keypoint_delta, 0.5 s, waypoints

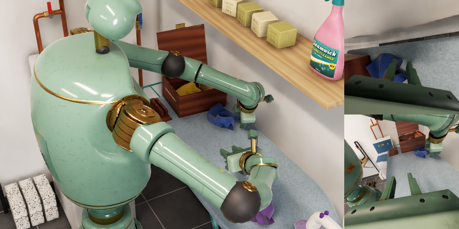R 170 998 1206, -37 37 85, 92 1 39, 32. L 256 1109 1515, -3 90 44, 8 44 -89, 27. Base. Camera 2016, -1 58 82, 100 1 0

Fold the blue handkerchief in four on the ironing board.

R500500500 L499505515500499506500497505
